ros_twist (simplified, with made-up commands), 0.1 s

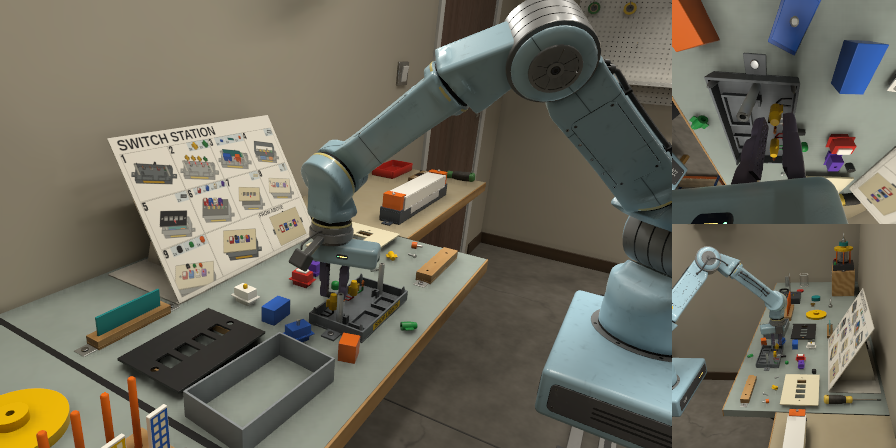R 515 283 56, 0 1 -100, 95 30 0, 18. Camera 125 903 437, 49 -80 -34, -84 -54 5

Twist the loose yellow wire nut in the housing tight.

twist: {linear: {x: -0.013, y: 0.018, z: -0.003}, angular: {x: -0.01, y: -0.01, z: 2.18}}
gripper: {position: 0.018}
